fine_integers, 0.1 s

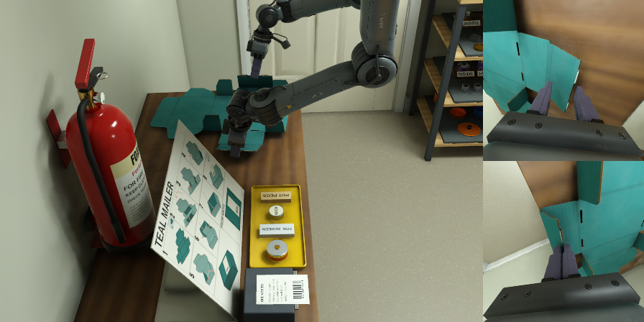R 396 -254 66, 20 28 -94, -2 96 28, 7. L 391 141 56, 21 -31 -93, -1 95 -31, 44. Base. Camera 99 1301 1025, 18 -74 -65, -98 -18 -7
39552,-25412,6630,183,29057,4152,665,39126,14084,5582,-568,28967,-4664,4402,0,0,0

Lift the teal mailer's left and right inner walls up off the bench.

39205,-23646,5666,356,28974,4591,0,39013,14255,5990,-560,28971,-4648,402,-6,3,-1
